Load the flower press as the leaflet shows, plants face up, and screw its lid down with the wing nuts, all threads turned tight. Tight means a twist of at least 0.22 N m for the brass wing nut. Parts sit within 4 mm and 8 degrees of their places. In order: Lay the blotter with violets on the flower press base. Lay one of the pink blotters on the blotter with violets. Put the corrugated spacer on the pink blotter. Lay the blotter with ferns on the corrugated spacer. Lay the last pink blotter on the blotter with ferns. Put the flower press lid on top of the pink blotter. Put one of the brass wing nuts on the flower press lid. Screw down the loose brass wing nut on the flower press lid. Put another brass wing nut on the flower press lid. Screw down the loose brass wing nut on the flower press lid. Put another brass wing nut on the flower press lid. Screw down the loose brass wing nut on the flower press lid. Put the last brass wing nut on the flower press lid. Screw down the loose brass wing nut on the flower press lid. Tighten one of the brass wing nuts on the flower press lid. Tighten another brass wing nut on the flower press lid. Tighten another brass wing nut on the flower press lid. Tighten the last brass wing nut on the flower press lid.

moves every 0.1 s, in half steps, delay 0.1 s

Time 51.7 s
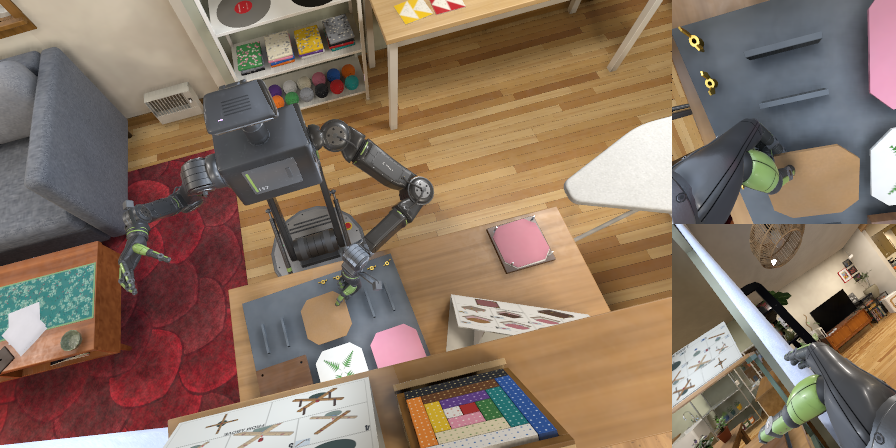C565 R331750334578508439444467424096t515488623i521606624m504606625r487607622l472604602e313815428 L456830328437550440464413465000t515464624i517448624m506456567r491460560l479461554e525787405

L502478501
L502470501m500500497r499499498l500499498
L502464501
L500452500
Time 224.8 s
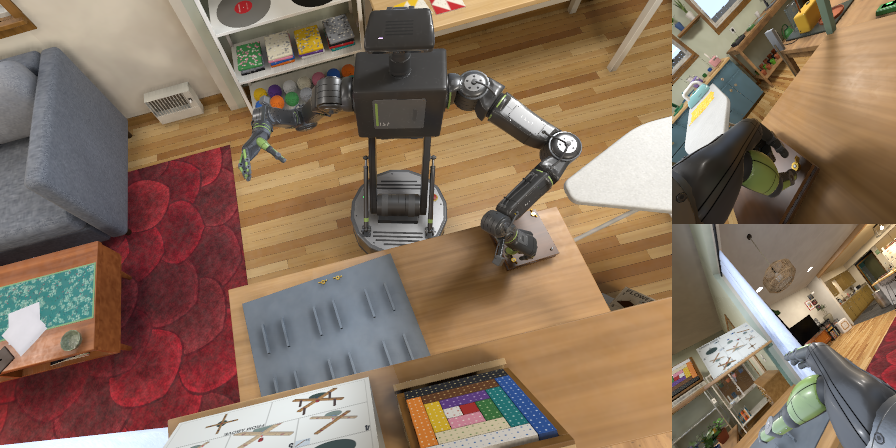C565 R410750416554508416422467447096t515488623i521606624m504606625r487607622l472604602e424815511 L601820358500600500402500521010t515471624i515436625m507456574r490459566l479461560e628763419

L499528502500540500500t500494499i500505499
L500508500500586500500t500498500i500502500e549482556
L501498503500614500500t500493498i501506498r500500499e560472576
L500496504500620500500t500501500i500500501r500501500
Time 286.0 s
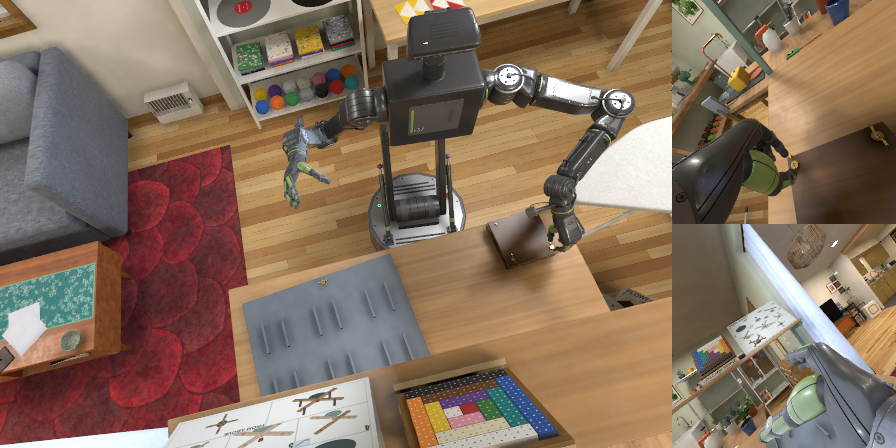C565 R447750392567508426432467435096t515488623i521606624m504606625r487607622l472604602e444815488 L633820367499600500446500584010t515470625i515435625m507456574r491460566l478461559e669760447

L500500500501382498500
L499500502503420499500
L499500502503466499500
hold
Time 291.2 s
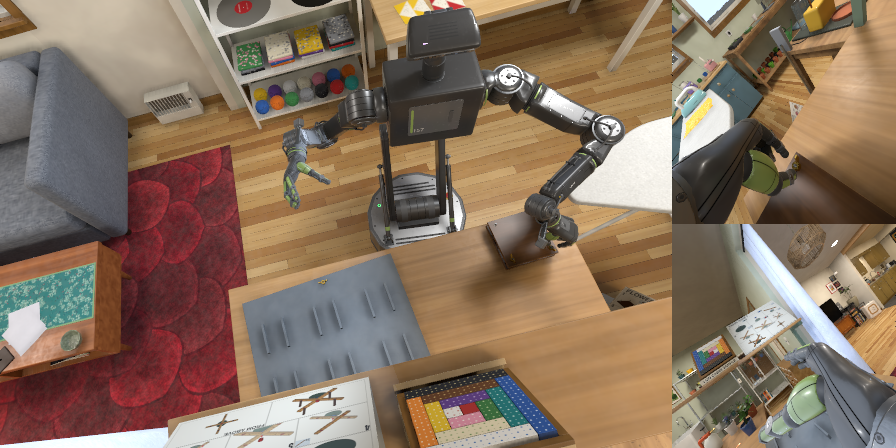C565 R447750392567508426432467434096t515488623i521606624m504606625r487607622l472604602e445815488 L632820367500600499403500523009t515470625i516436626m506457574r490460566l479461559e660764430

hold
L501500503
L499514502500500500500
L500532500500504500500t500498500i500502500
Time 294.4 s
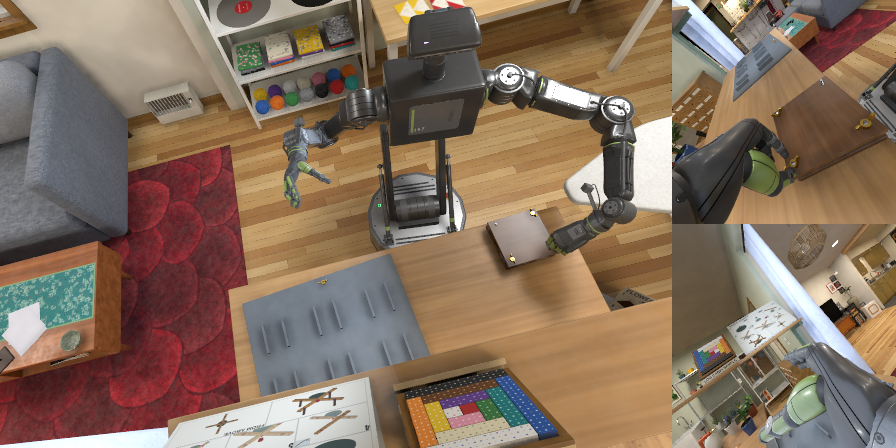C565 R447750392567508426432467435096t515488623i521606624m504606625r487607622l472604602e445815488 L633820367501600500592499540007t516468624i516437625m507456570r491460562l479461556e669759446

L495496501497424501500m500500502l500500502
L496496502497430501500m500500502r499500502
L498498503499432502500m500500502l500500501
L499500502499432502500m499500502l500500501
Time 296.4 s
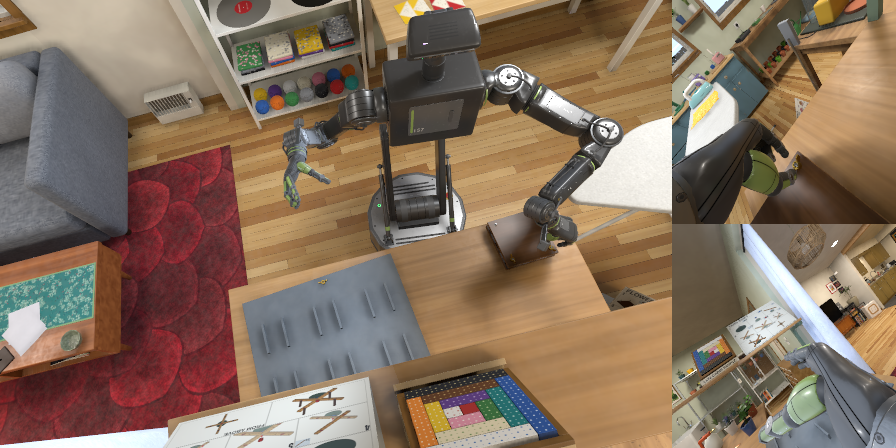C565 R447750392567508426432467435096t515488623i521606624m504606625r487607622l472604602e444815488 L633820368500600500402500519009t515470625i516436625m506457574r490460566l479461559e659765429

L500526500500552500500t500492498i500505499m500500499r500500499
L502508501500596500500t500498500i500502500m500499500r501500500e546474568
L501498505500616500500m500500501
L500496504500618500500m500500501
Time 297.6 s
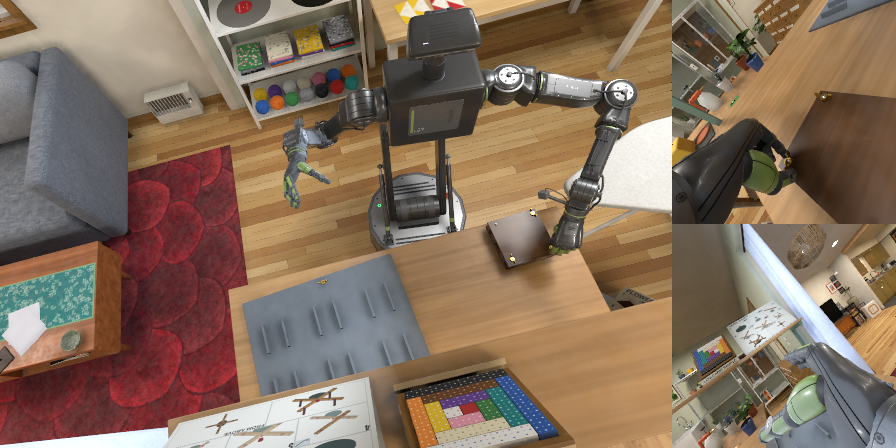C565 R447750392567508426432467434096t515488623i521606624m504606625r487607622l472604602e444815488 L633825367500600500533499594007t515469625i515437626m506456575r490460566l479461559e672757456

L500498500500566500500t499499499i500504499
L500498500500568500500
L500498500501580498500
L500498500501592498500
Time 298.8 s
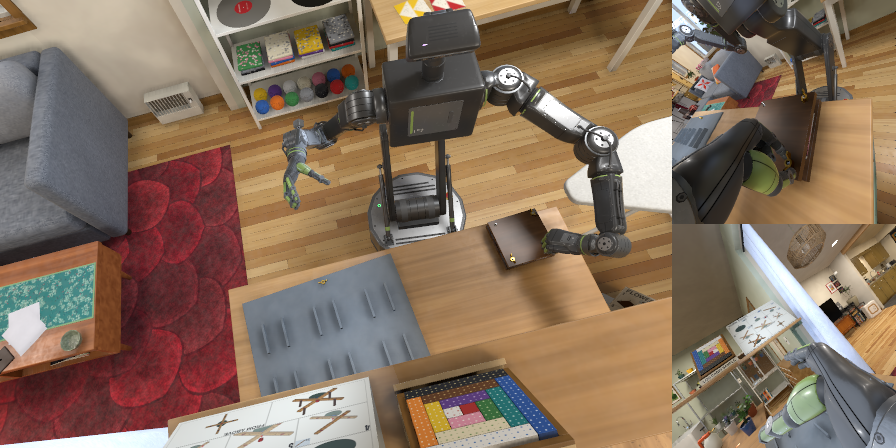C565 R446750391567508426432468434096t515488623i521606624m504606625r487607622l472604602e444815488 L632825367500600500581500441006t515468624i516439625m506456575r490460566l479461559e653763421

Lt500497499i501506498m500500497r500500497l501499497
Lm500500497r500500497l501499498
L502498501500498500500i501504499l500500499
L502494501500486500500t500499500i500501500m500500501r500500501l500501500
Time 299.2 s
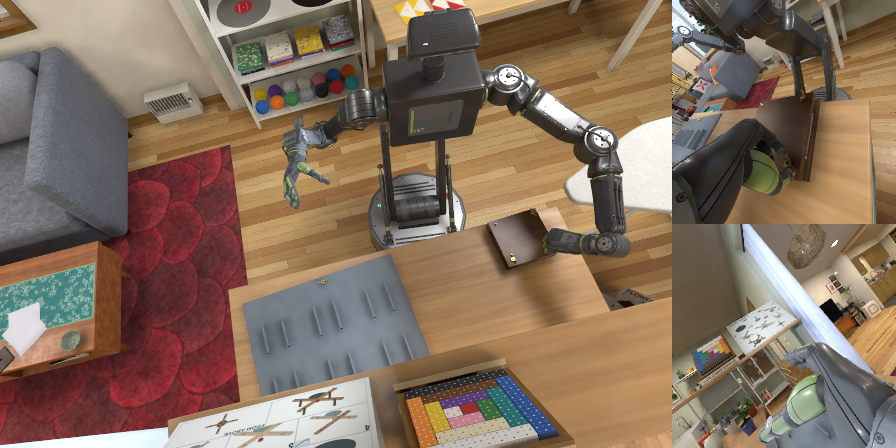C565 R447750392567508426432467434096t515488623i521606624m504606625r487607622l472604602e444815488 L632825367500600500581500441003t515466623i516440625m506456570r490460562l479460556e653763421

L502490501500470500500t500501500i500499500l500501501
L501480503497458501500t500504500i500497500
L499468502497450501500t500502500i500500499
L499454497499444502500t500502500i500498500m500500501r500500501l500500501
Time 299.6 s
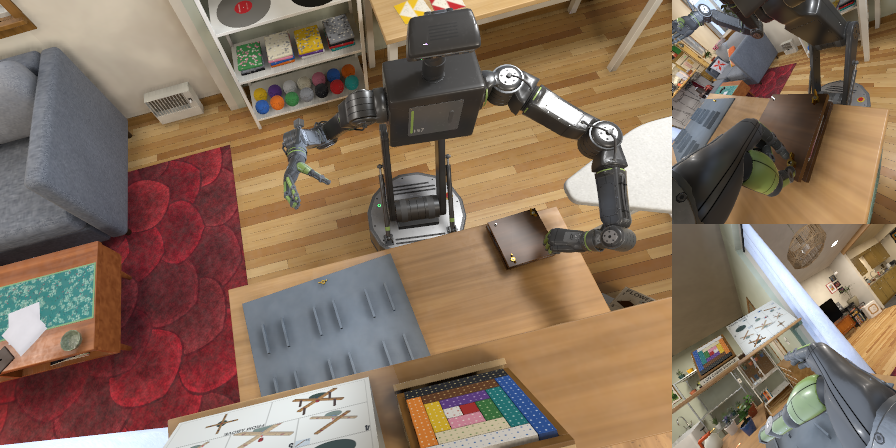C565 R447750392567508426432467434096t515488623i521606624m504606625r487607622l472604602e444815488 L633823367500600500593500462006t515467623i516438625m506456572r490460563l479461556e657763425

L501446491499440502500t500502501m500500502r500500502l500500502e532476544
L501460491499436502500i499498501e532478548
L500482493500432500500t500502501r500500502l501500502
L501496494500430500500i499499500
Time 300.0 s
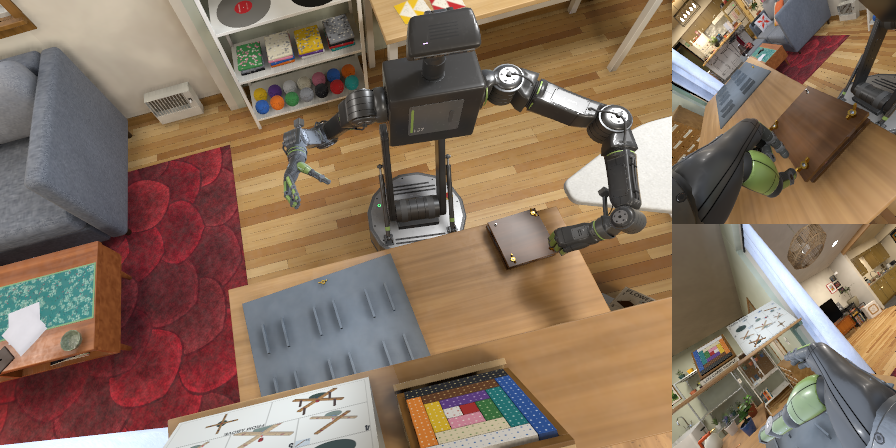C565 R447750392567508426432467435096t515488623i521606624m504606625r487607622l472604602e445815488 L633814365500600500600500507009t515470624i515436625m506456574r490460565l478461558e664759435

L501498494499430502500t500501500
L500498493499432502500
L501498491499432502500
L502498489499430502500
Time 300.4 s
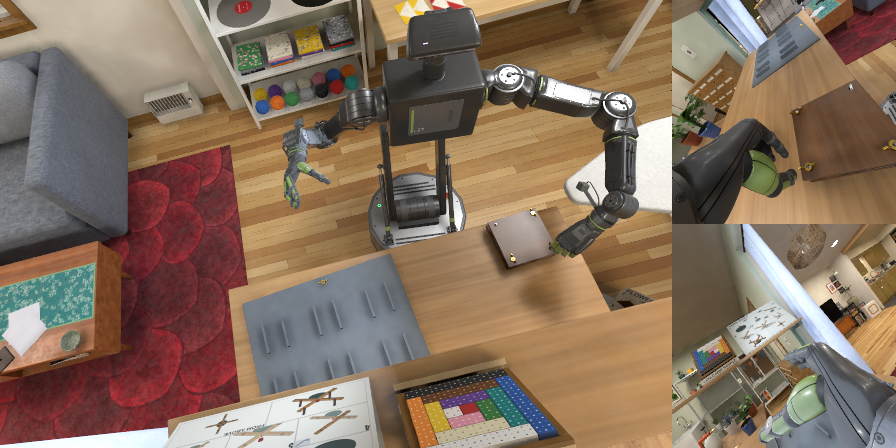C565 R447750392567508426432467434096t515488623i521606624m504606625r487607622l472604602e444815488 L633814363501600500583499556010t515471624i515436625m506456574r490460566l479461559e669758446

L500500488499430502500e510486527
L501500487499430502500e505486515
L501502487500432500500e503488506
L500502488500430500500
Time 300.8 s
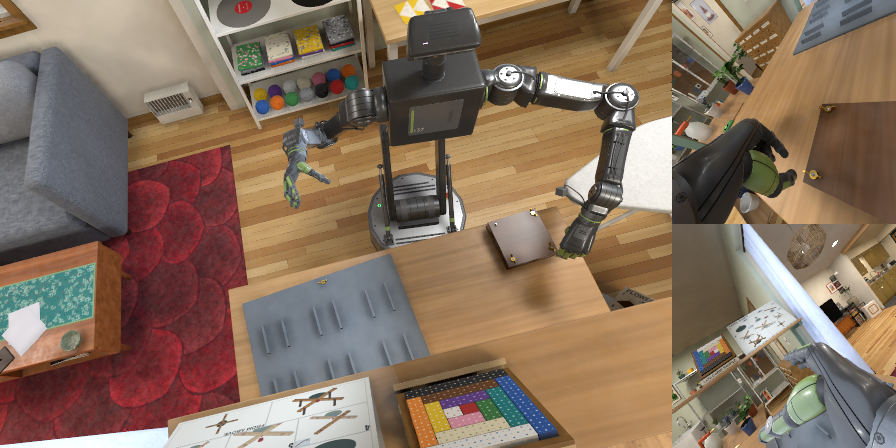C565 R447750392567508426432467435096t515488623i521606624m504606625r487607622l472604602e444815488 L634815360500600500544500590010t515471624i515436625m506456574r490460566l479461559e671755451

L500502488500430500500
L501502487499430502500
L502502485499430502500
L501502487500428500500
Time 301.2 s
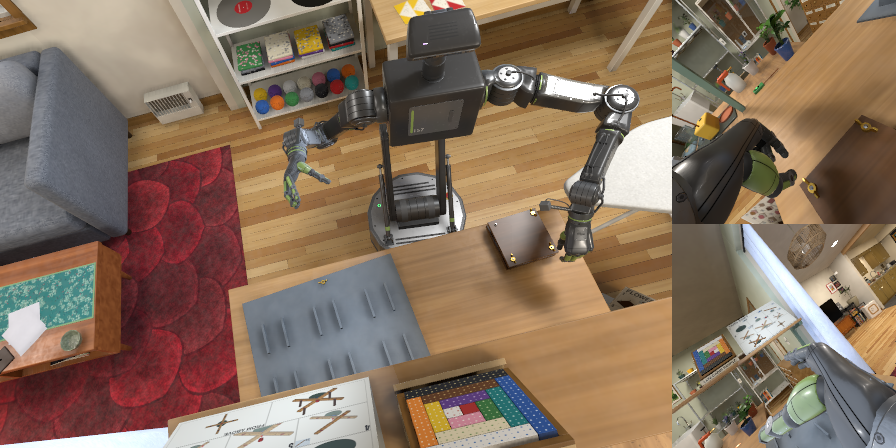C565 R447750392567508426432467434096t515488623i521606624m504606625r487607622l472604602e444815488 L634816357500600500488500599010t515471624i515436625m506456574r490460566l479461559e670755448

L503502488500428500500
L503502488500430500500
L502502485500432500500e471502442
L501502487500434500500
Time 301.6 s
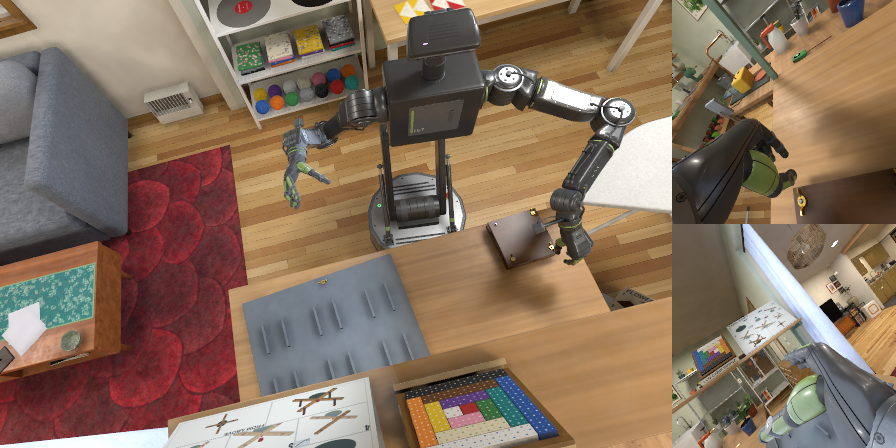C565 R447750392567508426432467435096t515488623i521606624m504606625r487607622l472604602e444815488 L635816355500600500445500584010t515471624i515436625m506456574r490460566l479461559e666757440

L502500489500436500500
L502502492500446500500
L501502494500458500500
L500500496500470500500
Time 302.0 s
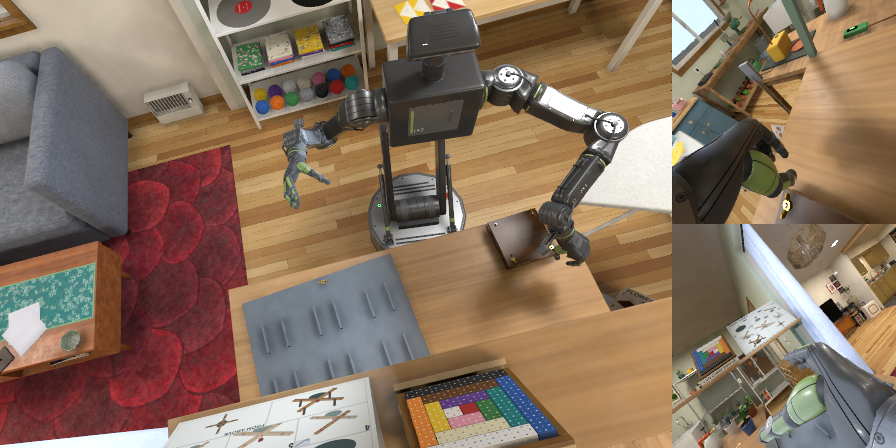C565 R447750392567508426432467434096t515488623i521606624m504606625r487607622l472604602e444815488 L635817352500600500413500550010t515471624i515436625m506456574r490460566l479461559e659759427

L499498497500480500500
L500498500500490500500
hold
hold
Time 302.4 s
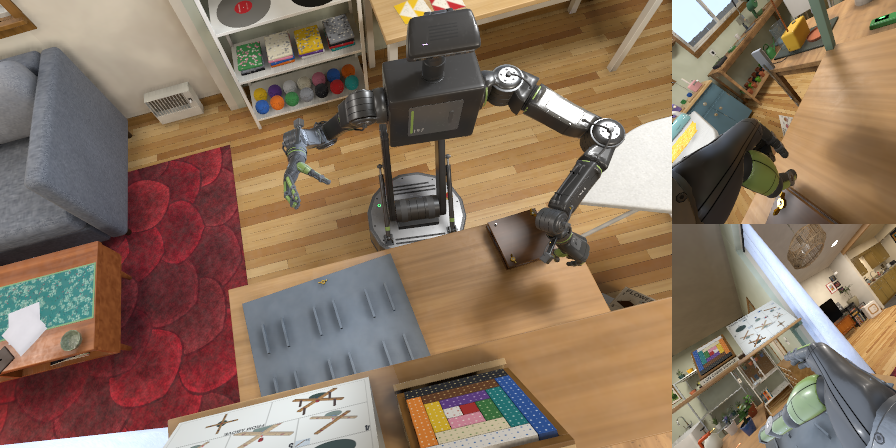C565 R447750392567508426432467434096t515488623i521606624m504606625r487607622l472604602e444815488 L635817351500600500409500541010t515471624i515436625m506456574r490460566l479461559e657759425

L502498501500500500500
B500497494
B500491485
B499484473
B499478463
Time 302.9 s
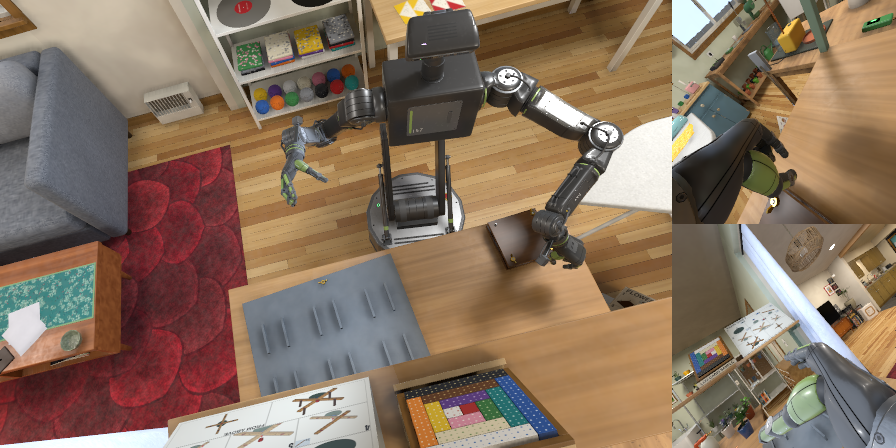C565 R441749396564508424429467437096t515488623i521606624m504606625r487607622l472604602e441815492 L627817347500600500411500545010t515471624i515436625m506456574r490460566l479461559e651759419

B498473453
B498468445
B497464437
B496461430
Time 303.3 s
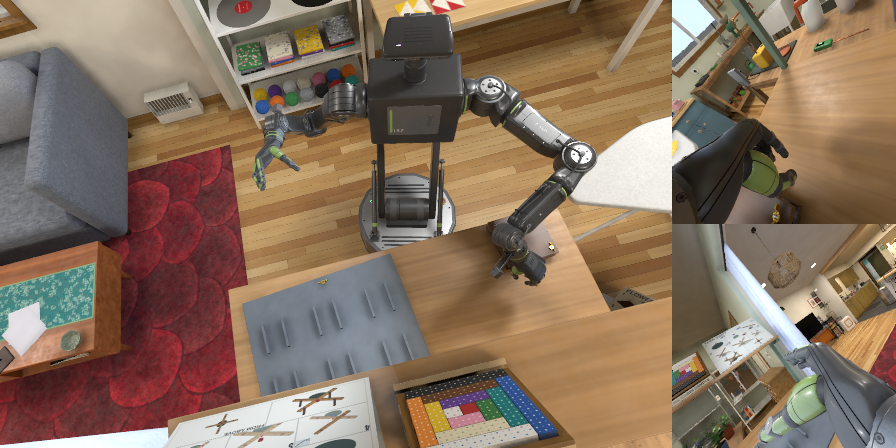C565 R418750410553508416421467448096t515488623i521606624m504606625r487607622l472604602e434815502 L596817336500600500418500557010t515471624i515436625m506456574r490460566l479461559e634759407

B496458425
B496456423
B496454421
B495454420
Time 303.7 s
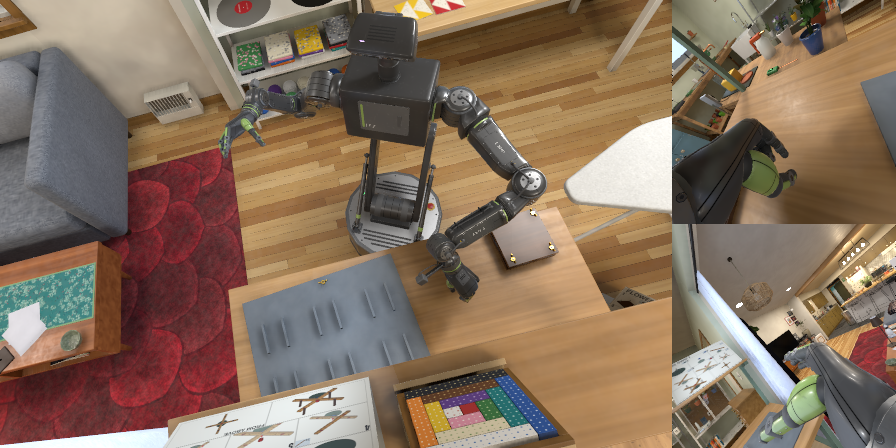C565 R387750440533508406412467467096t515488623i521606624m504606625r487607622l472604602e423815526 L544817328500600500432500574010t515471624i515436625m506456574r490460566l479461559e598759389

B495456422
B496458425
B497460430
B497463435
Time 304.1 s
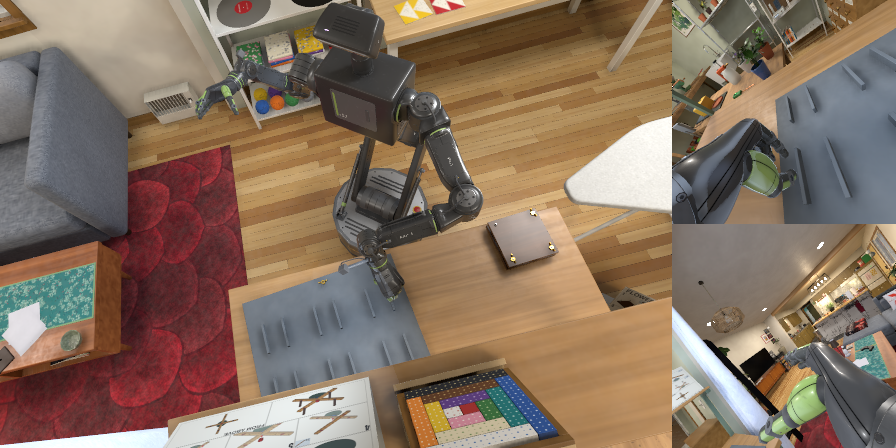C565 R363750478510508401406467488096t515488623i521606624m504606625r487607622l472604602e418815553 L490817333500600500451500587010t515471624i515436625m506456574r490460566l479461559e556759379

L503500499 B497467442
B498473452
B499478462
B499484471
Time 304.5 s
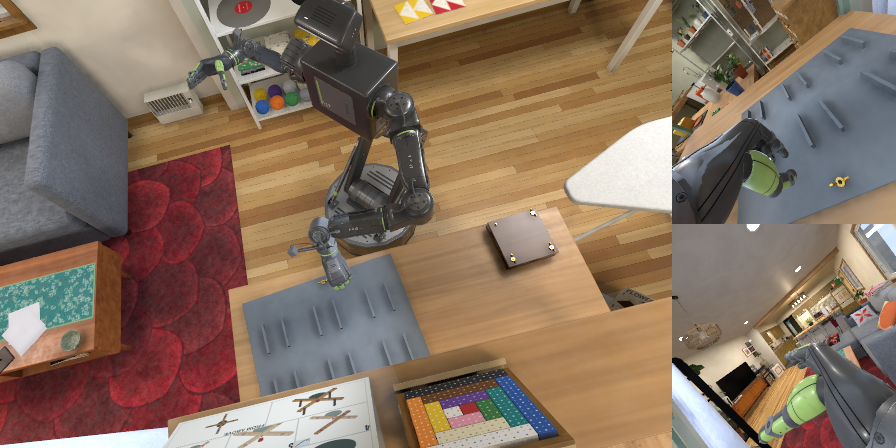C565 R350750509492508401406468505096t515488623i521606624m504606625r487607622l472604602e419815577 L450817344500600500467500595010t515471624i515436625m506456574r490460566l479461559e519759378

B499490481
hold
hold
hold
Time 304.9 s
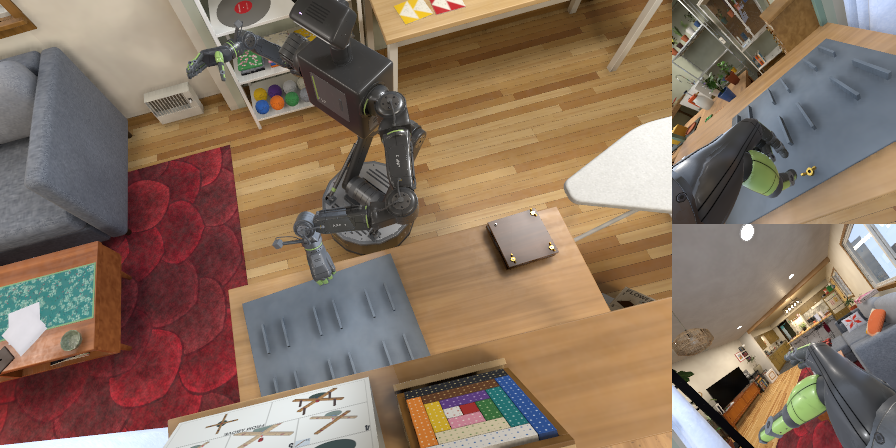C565 R349750515489508401406467508096t515488623i521606624m504606625r487607622l472604602e420815581 L443817347500600500471500596010t515471624i515436625m506456574r490460566l479461559e513759379

hold
hold
hold
hold
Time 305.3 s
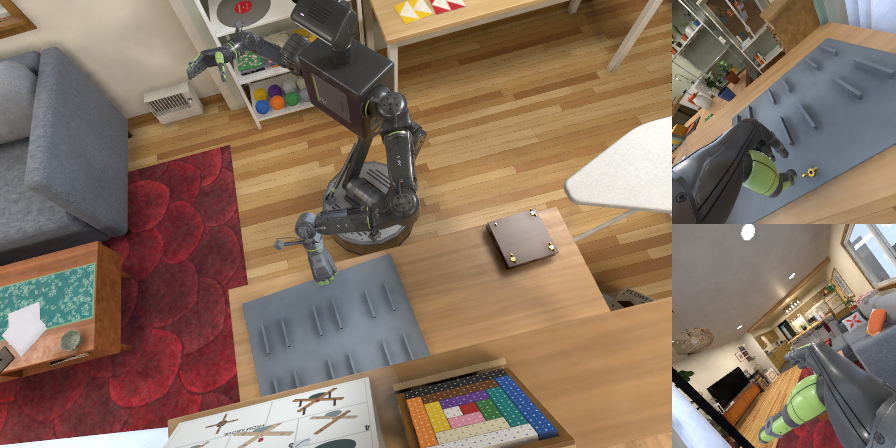C565 R350750515489508401406467508096t515488623i521606624m504606625r487607622l472604602e420815580 L444817347500600500470500596010t515471624i515436625m506456574r490460566l479461559e513759379

hold
hold
L505516503
L507536508
L508548509
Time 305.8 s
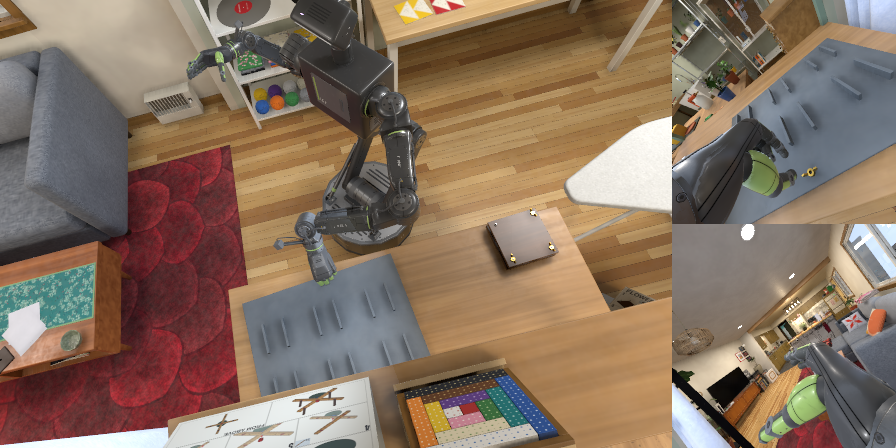C565 R350750515489508401406467508096t515488623i521606624m504606625r487607622l472604602e420815580 L444818347500600500471500596010t515471624i515436625m506456574r490460566l479461559e513760379

L508546509
L508538507t501495499i501504499r500500499
L504526505t500498500i500502500r500499500
L503520502t500497499i500503499m500501500
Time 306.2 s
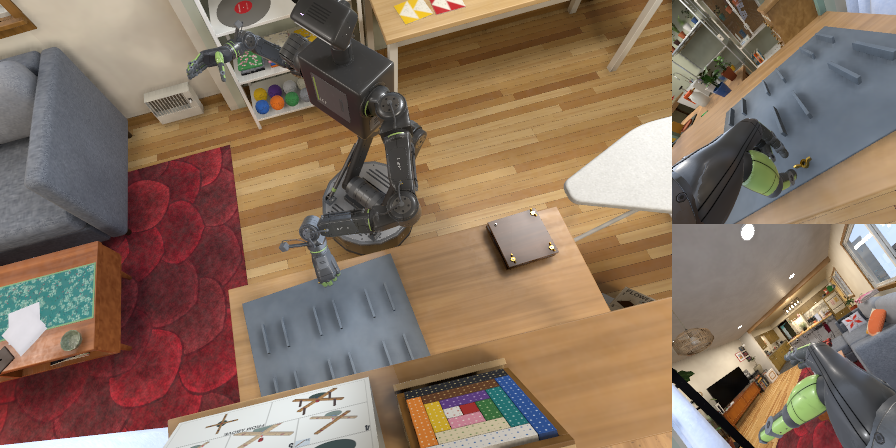C565 R350750515489508401406467508096t515488623i521606624m504606625r487607622l472604602e420815580 L445828349500600500471500596009t515470624i515437625m506456574r490460566l479461559e514764380

L502516501t500494499i500506499m500501497r500500498l500499498
L502516501t500499500i500501500m500501500r500501500l500499500
L501516503t500497499i500502499m500500499r500500499l500500499
Lt499504501i499496501m500500502r500500501l500500501
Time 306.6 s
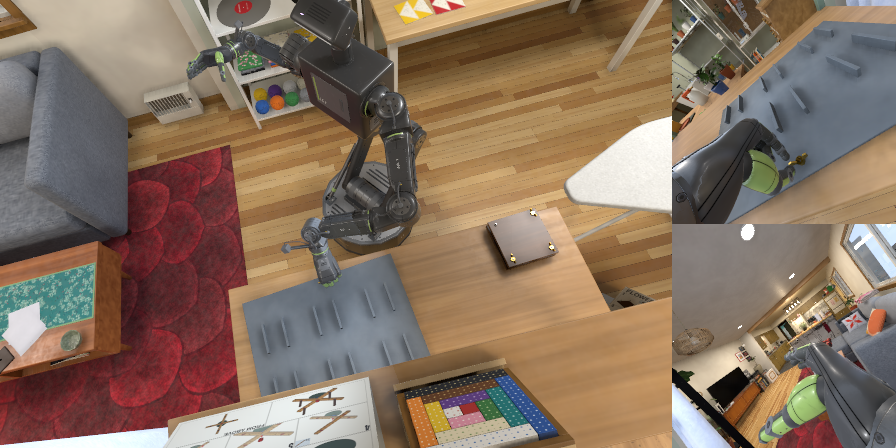C565 R350750515489508401406467508096t515488623i521606624m504606625r487607622l472604602e420815580 L446833349500600500470500596001t515465623i516441624m506457573r490460565l479461558e513767380

L500500500t500504501
hold
Lt500496501i500503501
L502498501
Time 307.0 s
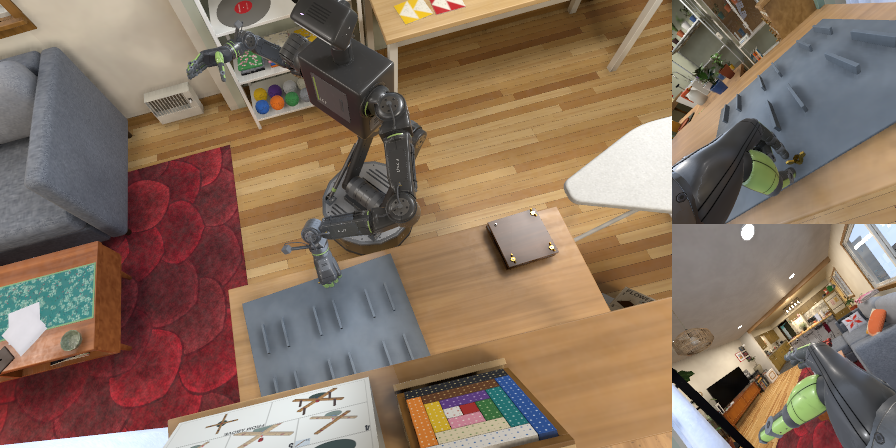C565 R350750515489508401406467508096t515488623i521606624m504606625r487607622l472604602e420815580 L445834349500600500470500596006t515469624i515438625m507457574r490460566l478461559e513767380

Lt500495500i501505500
Lt500494500i501507500
Lt500494500i501506500
Lt500495500i501506499
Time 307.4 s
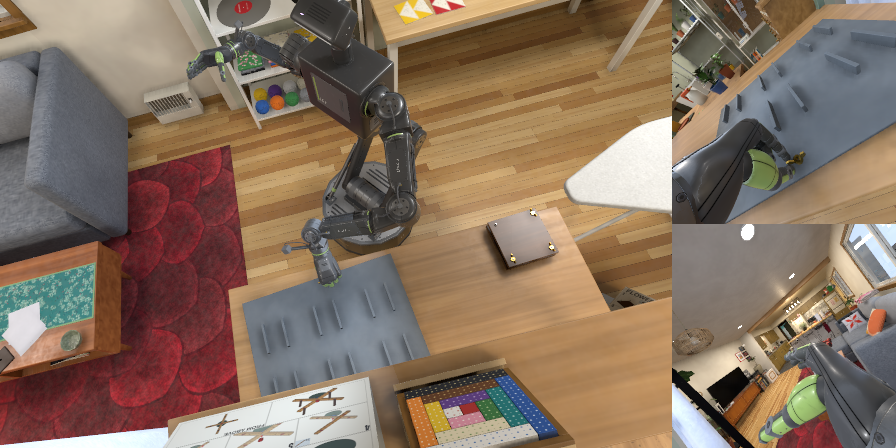C565 R350750515489508401406467508096t515488623i521606624m504606625r487607622l472604602e420815580 L445834349500600500470500596000t515463625i516443626m506457574r490460566l478461559e513767380

Lt500497498i501506498
Lt500493497i501509497m500500498r500500499l500500499
Lt501488495i502513495m500500497r500500497l501500497
Lt502487496m500500497
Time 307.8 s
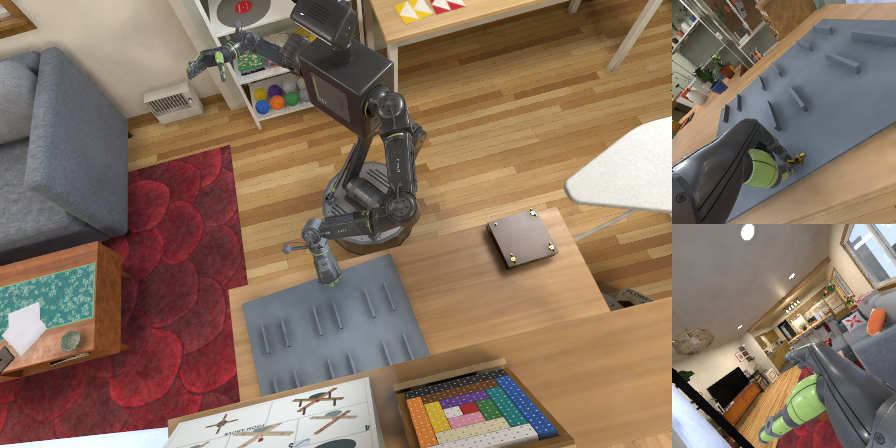C565 R350750515489508401406467508096t515488623i521606624m504606625r487607622l472604602e420815580 L445834349500600500470500596000t515461624i516447626m506457574r490460566l478461559e513767380

Lm500500497r500500497
L502494501m500500497r500500497l501500498
L502486501t502488496m500500497l500500498
L500480500m500500497r500500497l500500498
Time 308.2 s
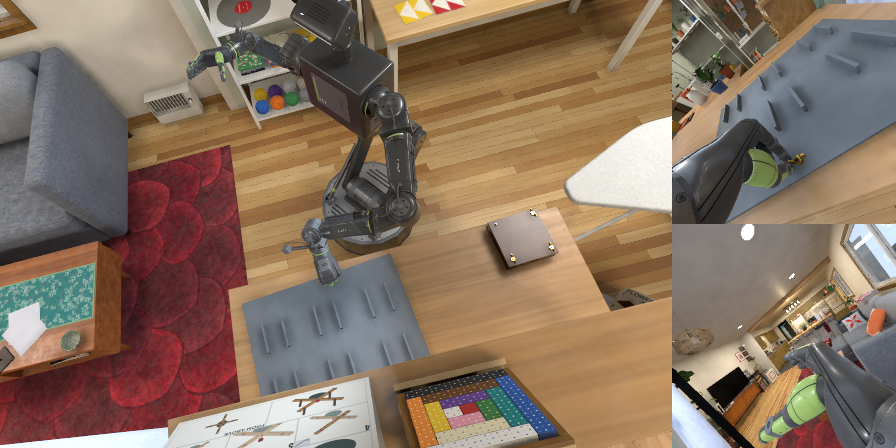C565 R350750515489508401406467508096t515488623i521606624m504606625r487607622l472604602e420815580 L446833349500600500470500596000t515460624i517447626m507457569r490460561l479460555e513766380

L500476500m500500497r500500497l500500498e504484498
L502468501
L502456501m500500497r500499498l500499498
L507446508
